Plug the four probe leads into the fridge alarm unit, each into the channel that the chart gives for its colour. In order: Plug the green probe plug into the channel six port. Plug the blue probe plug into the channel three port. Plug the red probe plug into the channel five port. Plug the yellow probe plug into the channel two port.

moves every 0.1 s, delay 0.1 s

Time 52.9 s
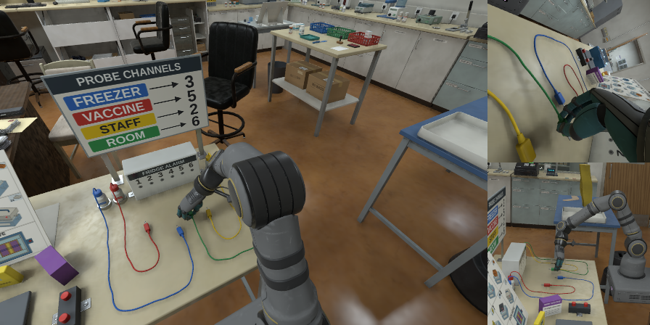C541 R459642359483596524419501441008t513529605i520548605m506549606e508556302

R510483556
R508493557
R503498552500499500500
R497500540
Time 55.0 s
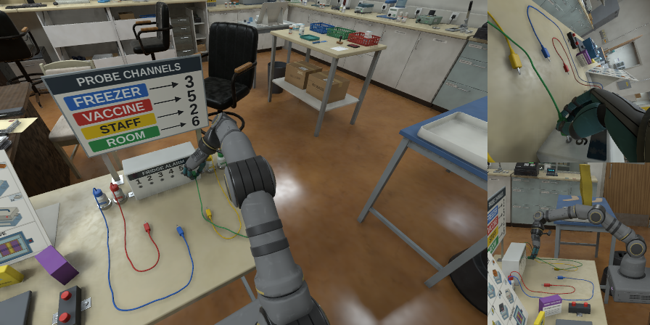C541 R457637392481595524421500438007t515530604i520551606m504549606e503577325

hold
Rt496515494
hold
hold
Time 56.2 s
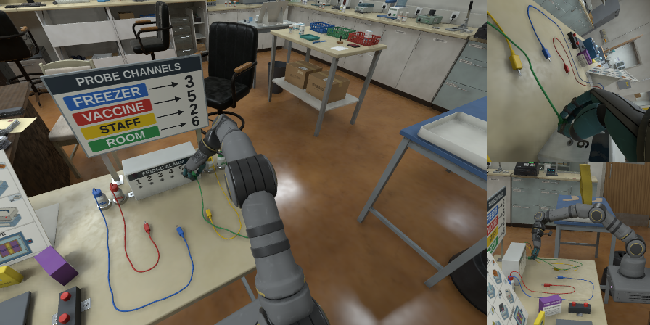C541 R457638390481595524421500439007t511529604i520548605m504549605e503575323

R502500500
R503501500
hold
R501501501
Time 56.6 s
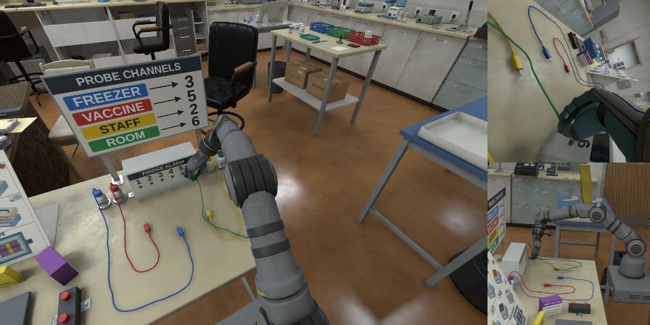C541 R458638390481595524421500439008t511529604i519548605m504549605e504575323

R500500502
R499500503
R499499504
R498500504
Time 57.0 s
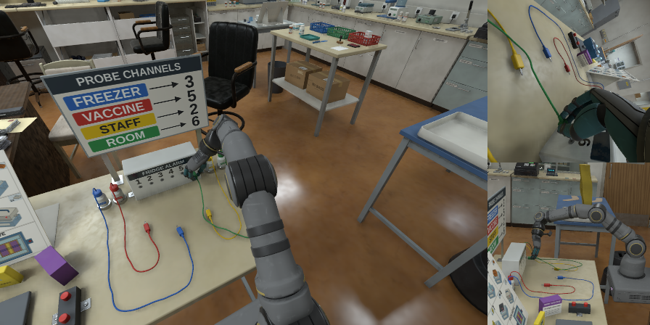C541 R458638391481595524421500439008t511529604i519548605m504549605e503576324

R498500505
R497500505
hold
hold
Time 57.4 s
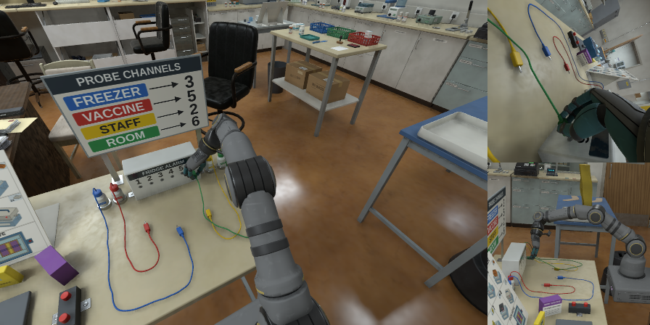C541 R457638392481595524421500439008t512529604i519549605m504549605e503578325

hold
hold
R499500504t499518493i499493498m500488494
R498500507500499500500t499519492i499493497
R497500509
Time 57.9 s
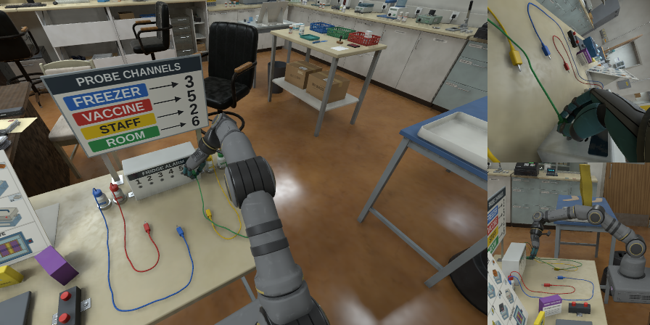C541 R457638393481595524421500438007t512529604i520549605m504549605e503579326

R497500511i499492497m500487493
R497501512
R497501512
hold
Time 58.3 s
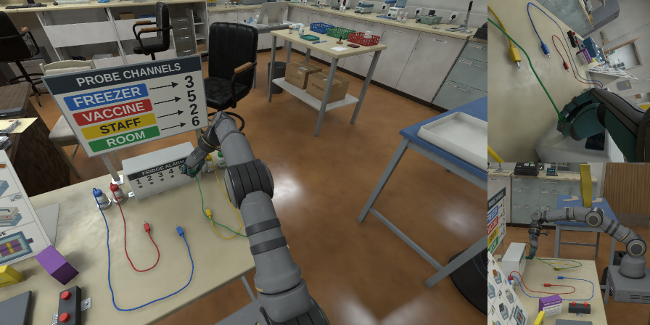C541 R456638395481595523422500437007t514531604i521550605m505550605e502583329

Rt501518492m499488495
R499502504
R500502500
R500502498
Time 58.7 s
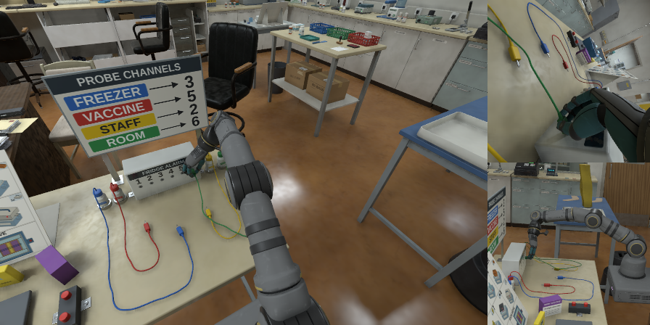C541 R456638396481595523422500437007t515531604i522551605m506551606e502582329

R501502497
hold
R501501499
hold
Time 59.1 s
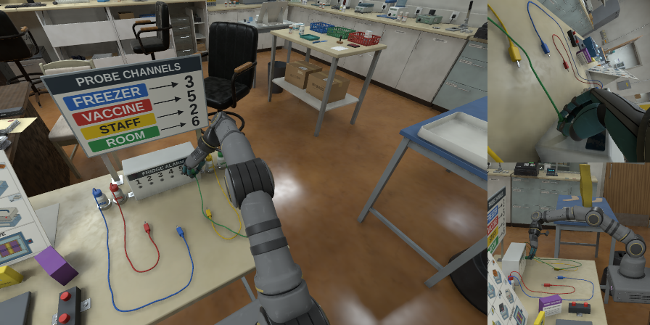C541 R456638394481595524422500438007t513530604i521549605m505550606e503580327

Rt502520492i498492497m500489495
hold
Rt502515495i499494498m499492497
Rt501505498i500498499m499497499
Rt500499500i500501500m499500500
Ri500502500m500501500
Rt500499500i500502500m500502500
Rt500498500i500503500m500503500
Rt500495500i500505500m500506499
Rt500495500m500504499
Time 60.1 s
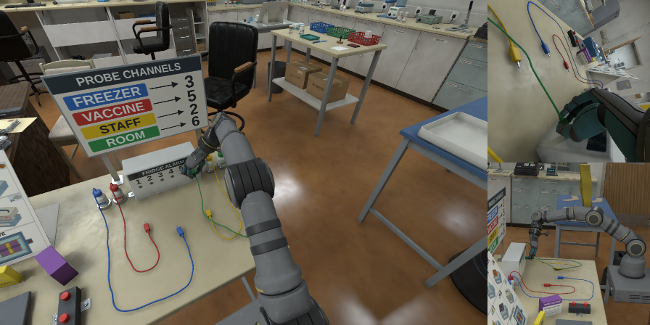C541 R456638394481595524422500438013t513527604i521552605m505552606e503580327

Rt500497500
hold
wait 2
R501489495
R502480488
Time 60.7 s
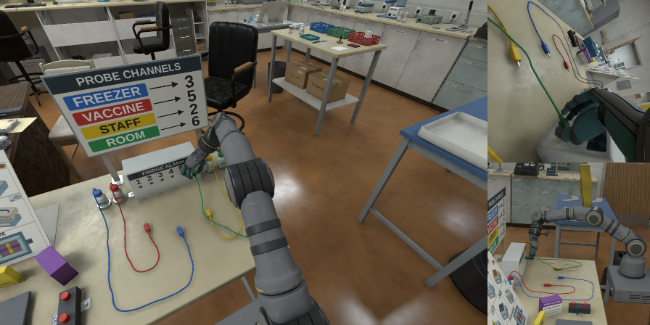C541 R456638394481595524422500438021t513523604i521556605m505556605e503579326

R502476472500498500500e500467475
R500481458500497500500e500460466
R496488447500496500500e501459460
R494495443499496500500
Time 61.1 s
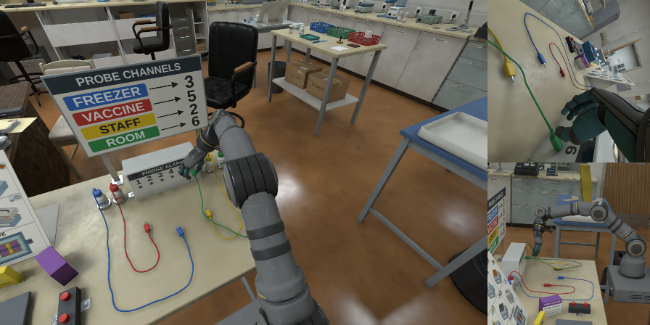C541 R456631383480595524423500436021t513523604i521556605m505556605e503567315

R493500442499495499500
R494502442499495499500
R494505443499495499500
R495507444499496500500
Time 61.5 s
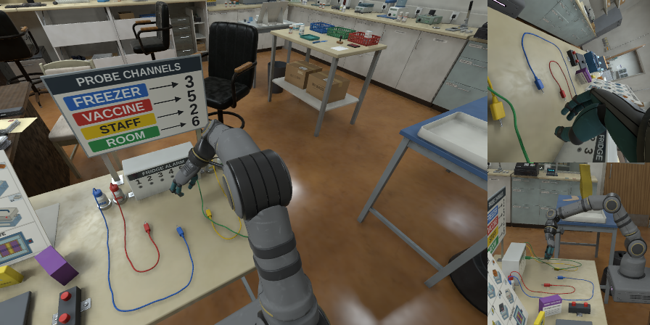C541 R454631363479595523426500432021t513523604i521556605m505556605e506556302

R496513449499496500500
R498517458499496499500
R500521472499495499500
R501520485499495499500
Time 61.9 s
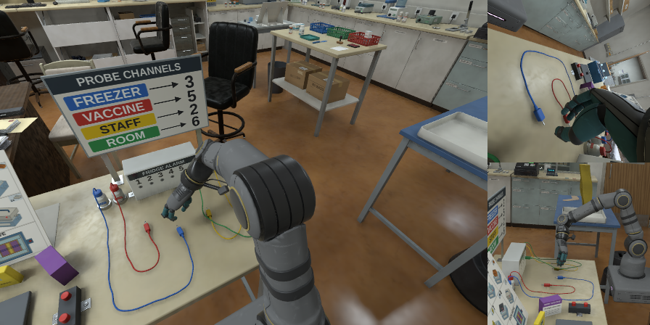C541 R453636345479595522430500429021t513523604i521556605m505556605e509553294

R502513494
hold
hold
hold
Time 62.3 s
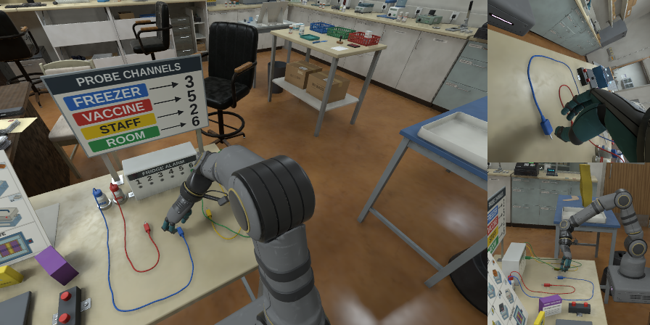C541 R453640343478596520432500426021t513523604i521556605m505556605e508553295

R500500501
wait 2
R500507500500501500500
R500515500
R500522500500502500500
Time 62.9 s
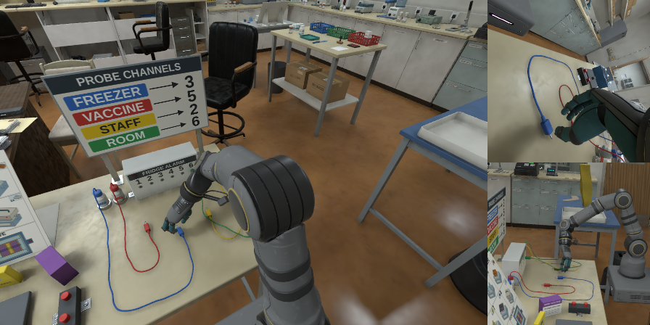C541 R453641343479596520432500427021t513523604i521556605m505556605e508553296

R501523500500502500500
R501520499499503500500
R500515500t500502500i499498500m500498500
R500509500t500504500i499495500m500495500
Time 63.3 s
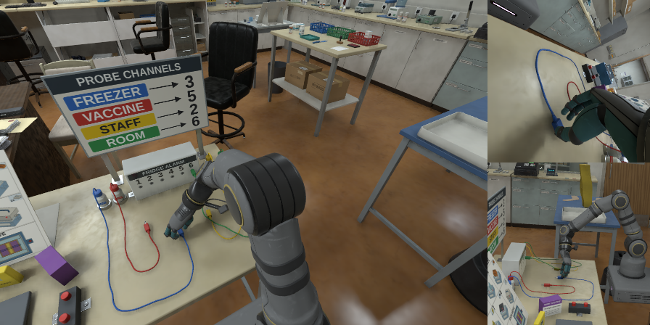C541 R453649342479596520430500429021t513523604i521556605m505556605e506555299

R500506500
Rt500504500i500495500m500495500
Rt500503500i500495500m500495500
Rt500501500m500495500
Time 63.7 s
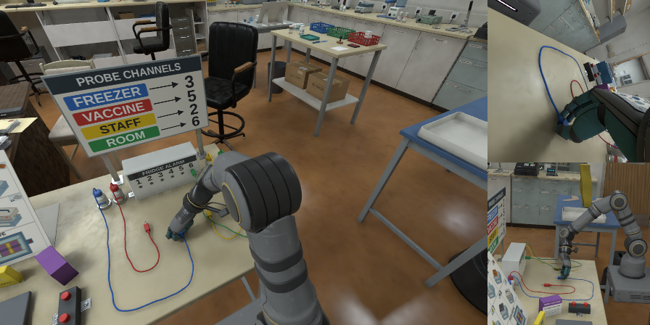C541 R453651342479596520430500429012t513527604i520551605m505551605e506555300

Ri500499500m500499500
Rt500507498i500497499m500498498
Rt501514496i499495498m500495497
Rt502518494i499492497m500493496
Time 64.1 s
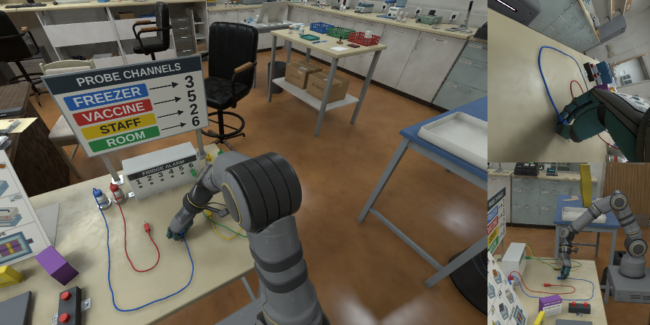C541 R453651342479596520430500429010t513527604i520549605m505549605e506555300

hold
Rt501516494i499491497m499491496
hold
R501501501i498492497
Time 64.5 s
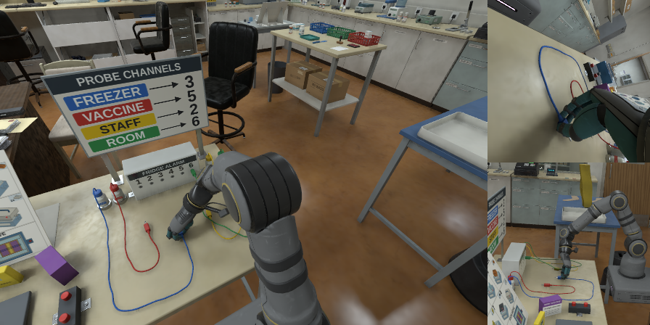C541 R453651342479596520429500429008t513529604i520548605m505549605e506555300

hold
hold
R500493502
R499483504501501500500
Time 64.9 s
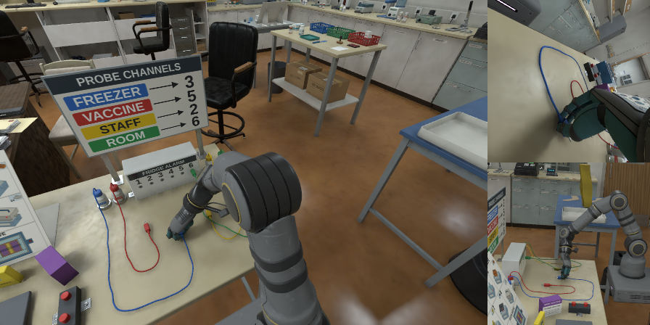C541 R453651342479596520430500429008t513529604i519548605m505549605e506555300

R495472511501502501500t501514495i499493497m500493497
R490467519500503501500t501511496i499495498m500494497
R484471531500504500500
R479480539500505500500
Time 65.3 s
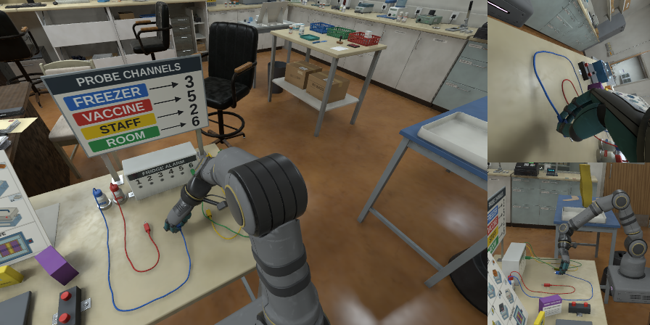C541 R450642347479595521428500431008t513529604i519548605m505549605e506555299

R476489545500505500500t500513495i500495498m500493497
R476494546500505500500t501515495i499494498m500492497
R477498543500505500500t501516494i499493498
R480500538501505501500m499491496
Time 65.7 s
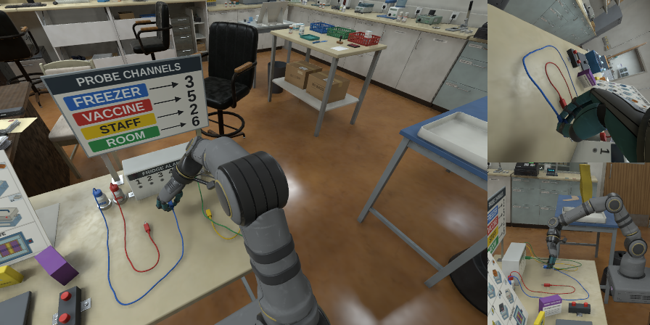C541 R442637362481596522424500435007t514529604i520548605m505549605e500562308

R485501529501504501500e486519516
R489501521501504501500
R494501512
Rt501514495m500492496
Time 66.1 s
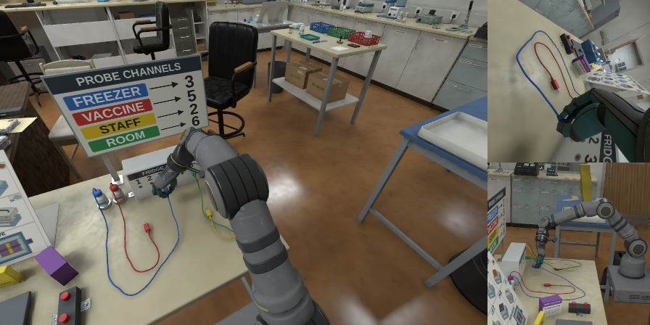C541 R437638371482596523421500439007t514529604i520548605m505549605e497567312

Rt500511497i499495498m500493497
hold
hold
R496499508495501497500
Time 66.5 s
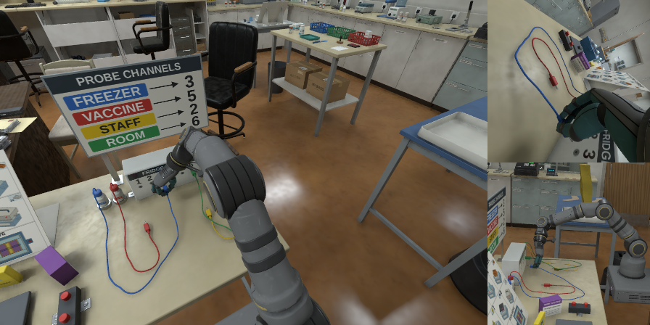C541 R436638373482595524420500440008t513528604i520547605m505549605e496568313

R493498514491501495500
R492499515491500495500
R494500511t501514495i499494498
R496500508t501516494i499493497m500492496
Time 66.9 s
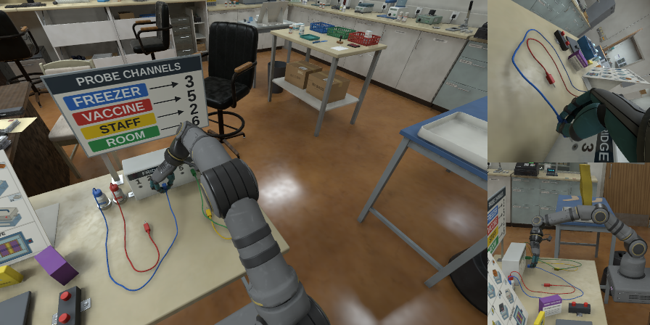C541 R434637376487598515420499440008t513528604i520547605m505549605e493576319

R497500507t501514495i499494498m500493497
R498499507t500512496i499495498
R498499506
hold
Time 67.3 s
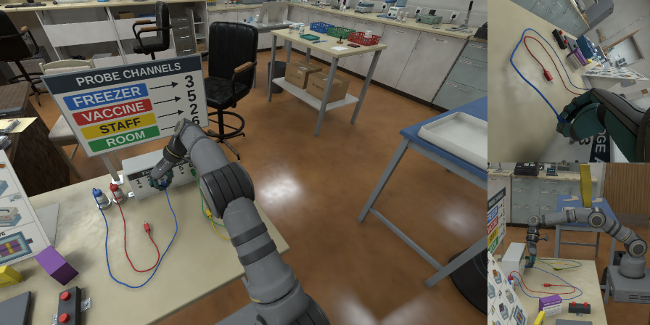C541 R433638379487598515420499440007t513529604i520548605m505549605e492579321

Ri499494498
Rt501514495i499493498m499492496
Rt501516494i499492497m499491496
Ri498492497
R500500502t501518493i498491496m500490495
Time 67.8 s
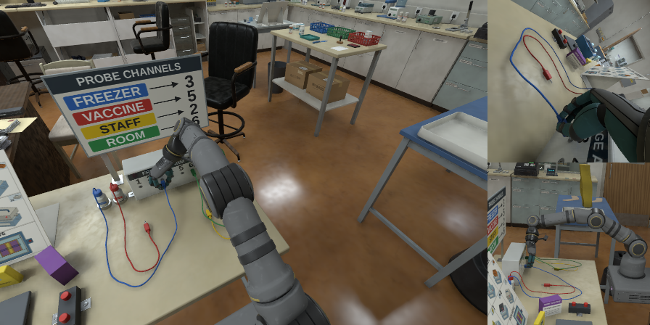C541 R433637379487598515420499440007t514529604i520548605m505549605e492580322

R499500505500499500500
R499500508500498500500t501519493m500489495
R498500510
R498500510
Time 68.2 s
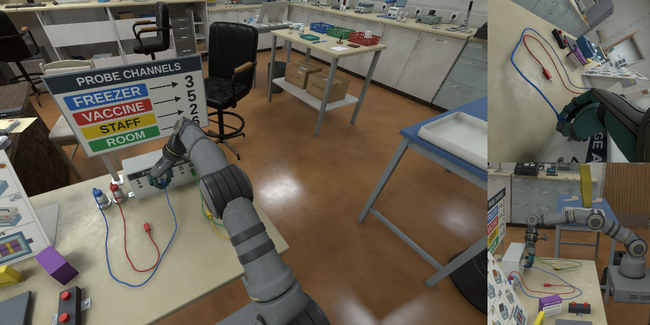C541 R432637381487598514421499439007t515529604i520548605m506549606e492583323

R498500510501500501500
R498501510t499517493i497489496m498488494
R498501509
R499501506
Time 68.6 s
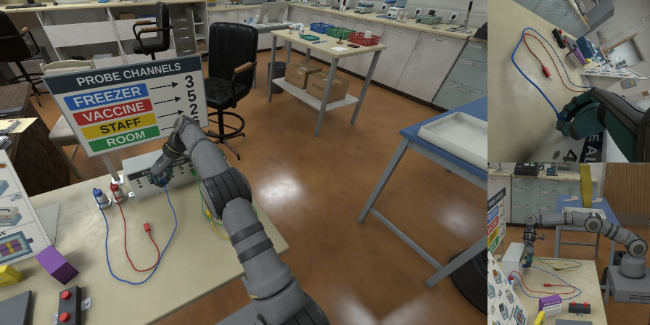C541 R432637383486598514422498438007t516531604i521549605m506550606e491586325

R500501503
R501501499
R501501497
R501501496
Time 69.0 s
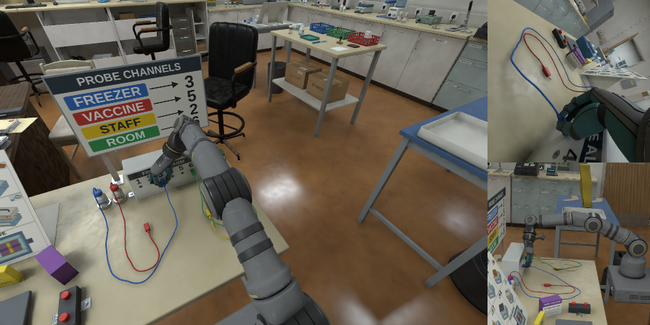C541 R432637382486598515421498438007t514530604i520548605m506550606e492584324

Rt501519492
Rt501514495i499493497m499492496
Rt501516494i499493497m499491496
Rt501518493i498492497m500490495
Rt502520492i498491497m500489495
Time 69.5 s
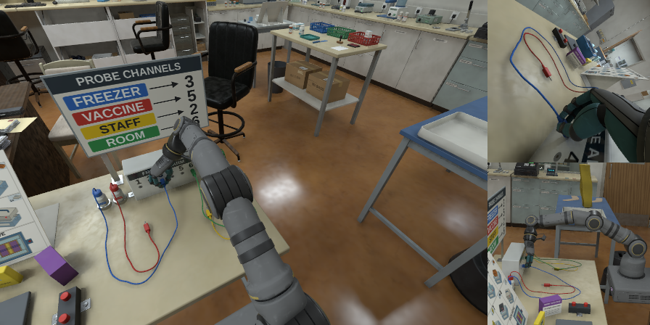C541 R432637381486598515421498439007t513529604i520547605m505549606e492582323

hold
Rt501514495i499495498m499493496
Rt500503499i500503500m500501499
Rt500495500i501508500m500506499
Rt500493500i500509500m500507500
Rt500493500i500507500m500506500
Rt500496500i500503500m500503500
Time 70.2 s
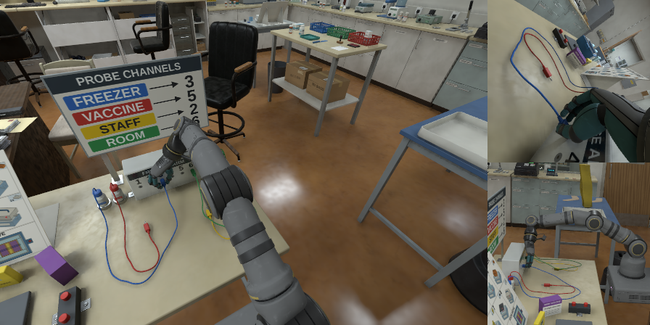C541 R432638381486598515421498438019t513524604i520555605m505555605e492582323

Rt500499500
Rt500501500m500499500
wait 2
R502489494
R502479485500499500500
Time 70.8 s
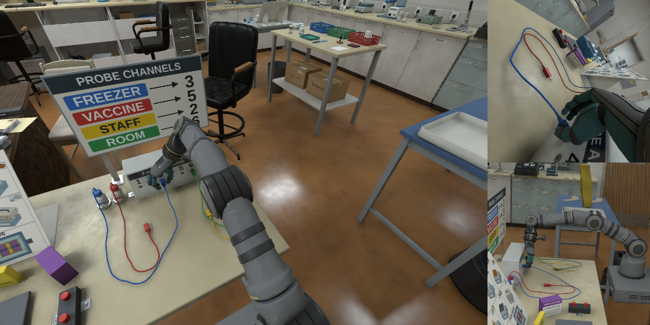C541 R432637381486598515421498438021t513522604i520556605m505556605e492582323

R497476467501497500500
R492483451502495501500
R487494440503494502500
R487503438503494502500
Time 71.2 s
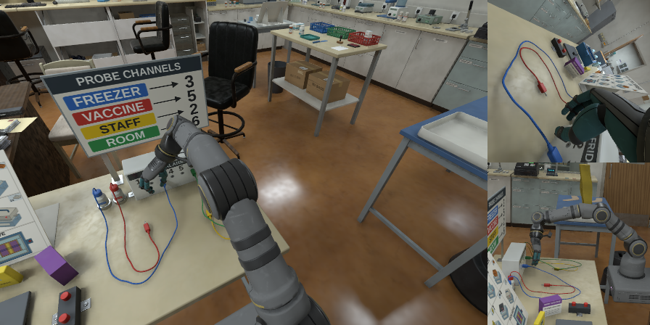C541 R430630366484597517424499435021t513523604i520556605m505556605e494568312

R488512443503494502500
R492518452502493501500
R496522467502493501500
R500522481502494501500
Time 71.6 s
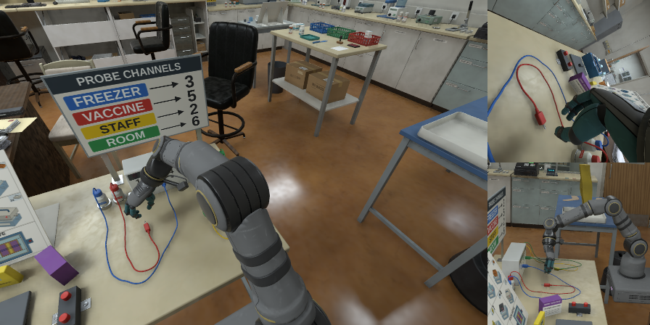C541 R426636348481596519430500429021t513523604i520556605m505556605e496561303

R502515493502496501500
R502506498501498501500
hold
hold
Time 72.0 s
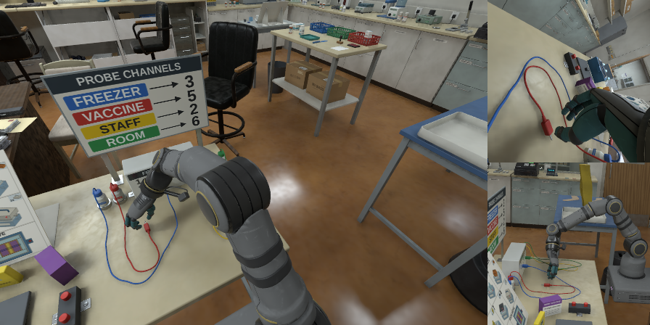C541 R426640346479596520432500426021t513523604i520556605m505556605e496560303

hold
R500507501500502500500
R500515500500504500500
R500522500500505500500e494503501
R500523499500506500500
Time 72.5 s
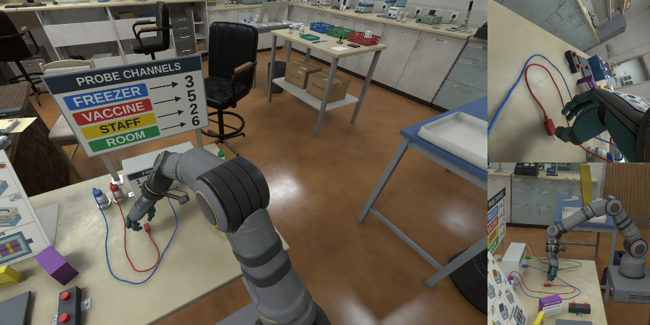C541 R426644346480596521430500429021t513523604i520556605m505556605e496561303

R500520500500506500500
R501515500500506500500t500502500i500498500m500498500
R501509500t500504500i500496500m500495500
R501506500
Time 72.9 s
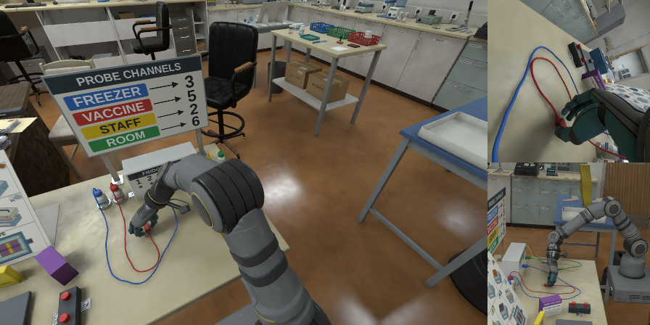C541 R426650345481596522425500434018t513524604i520555605m505554605e494562304

Rt500504500i500496500m500495500
Rt500503500i500496500m500495500
Rt500503500i500496500m500495500
Rt500499500i500495500m500501500
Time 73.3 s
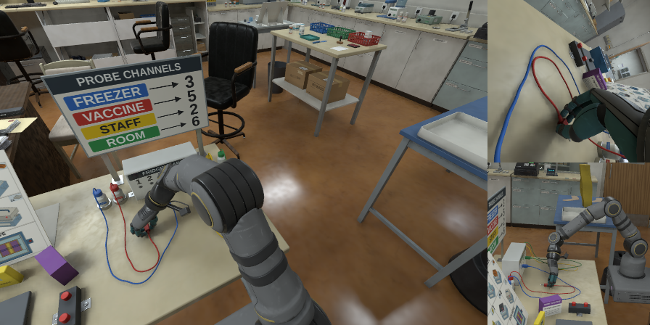C541 R426651345481596522425500434011t513527605i520550605m505549606e494562304

Ri500495500
Ri500495500m500501499
Rt500508498i499498499m500495498
R501501501500500500500t501515496i499496498m500492497
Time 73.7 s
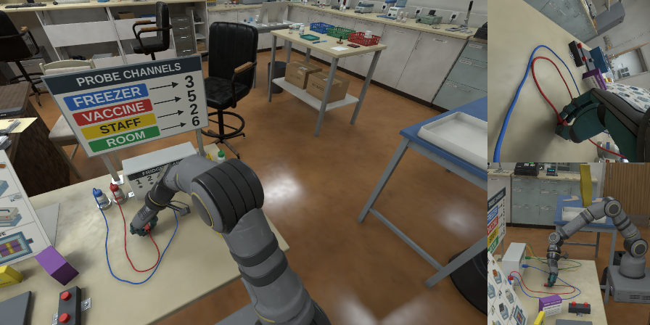C541 R426651345481596522425500434010t513526604i520547606m505550605e494562304

Rt502520493i498494496m499490496
Rt502518494
Ri498493497
Rt501512497i499496499m500494498
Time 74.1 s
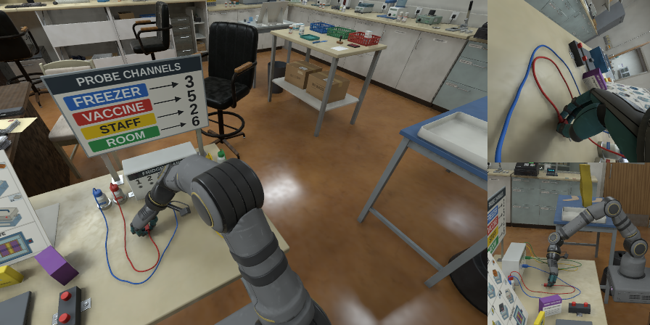C541 R426651345481596522425500434008t513528604i520548604m505549605e494562304

Rt501512496
R500499501i499495498m500493497
R500491501t501514495i499493498m500492497
R500481502t501512496i499494498
R501466503i499495498m500493497
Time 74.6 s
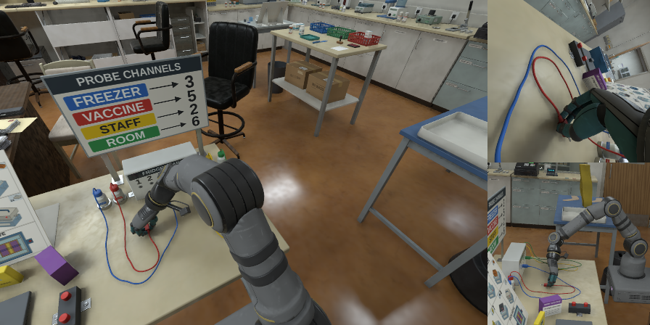C541 R426650345481596522425500434008t513528604i520548605m506549605e495561303

R504457506500501500500
R512454513500502500500
R522458521
R533470529499502500500
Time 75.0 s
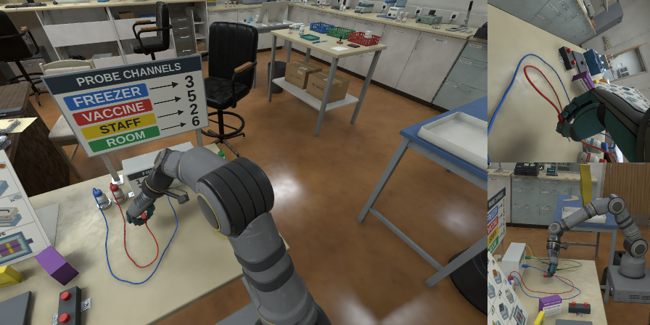C541 R427637348481596522424500435008t513528604i519548605m506549605e498558300

R539482534
R543493537500502500500t501513495m499492496
R543500538t500512496
R541506540500502500500m499493497
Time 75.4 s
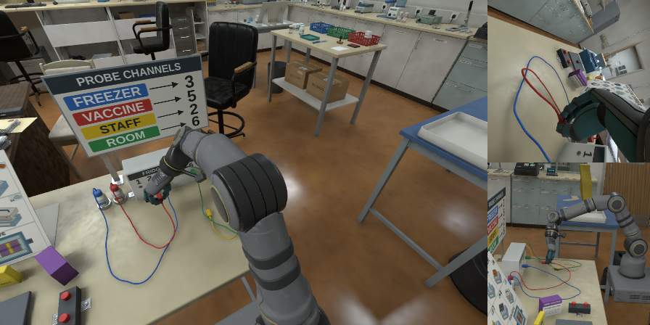C541 R442629360481596523423500437008t513528604i519548605m506549605e503558303

R536510541
R523516540500502500500
R510519536500502500500
R500519528500502500500t500513495m499492496e491521522
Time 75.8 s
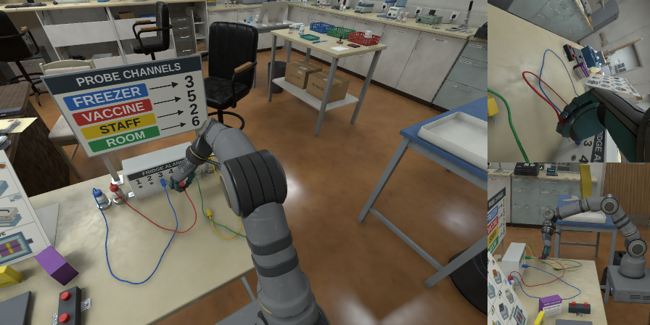C541 R453633374482596523421500438008t513528604i519548605m505549605e503564313

R496515519t501515495i499494498m499491496e491517515
R496509510501501500500t501517494i499493498m499490495
Rt500514495i500494498m500492496
Rt500511497i500496499m500493497
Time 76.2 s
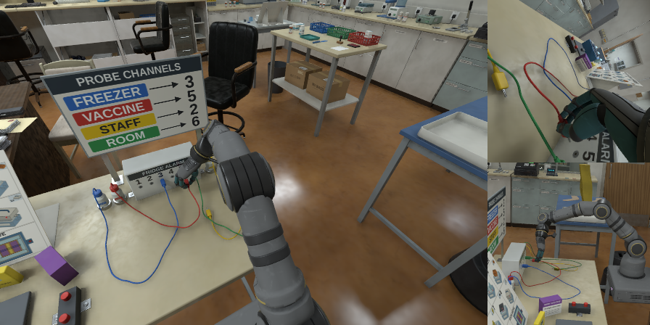C541 R452638381482596523421500439008t513528604i519548605m505548605e501569317

Rt501512496i499495498
hold
R500499501
R497499507500499500500
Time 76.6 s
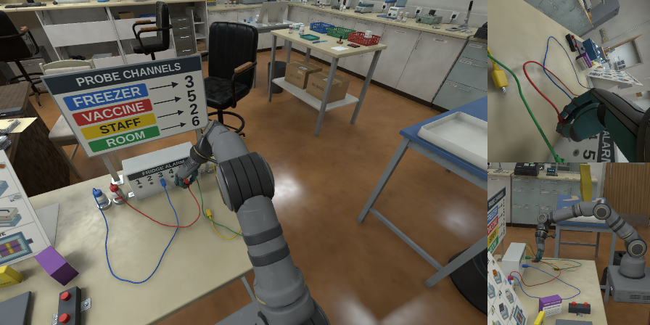C541 R452638381482596523420500440008t513528604i520548605m505549605e501569317

R494499512500498501500
R493500514
R494500511t501513496i499494498
R495500508500499500500t501515495m500492497
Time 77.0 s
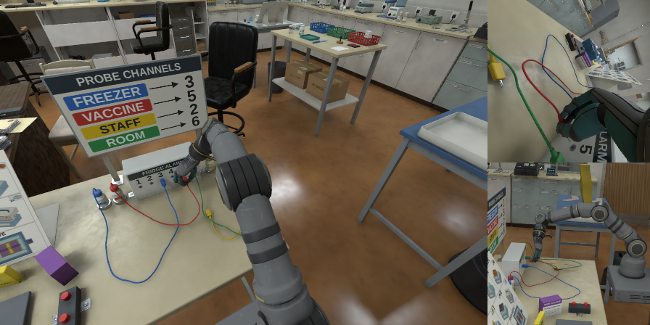C541 R450638385481596523421500438008t513528604i520548605m505549605e500573320

R496499507t500512496i499495498m500493497
R497500506
R498499506
hold
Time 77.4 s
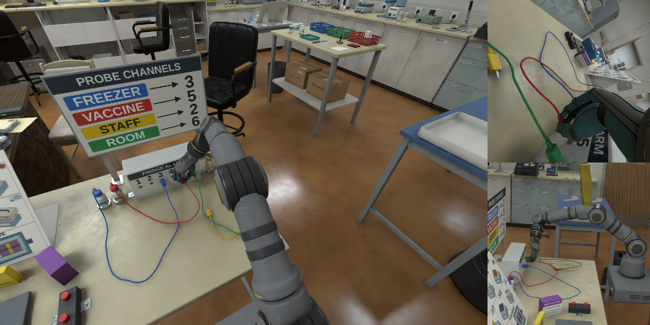C541 R449638387481596523422500438008t514528604i520548605m506549605e499576323

R499500503t500514496i499494498m499492497
Rt500515495i499492498m499491496
Rt500517494i499492497
Ri498491497m499490495
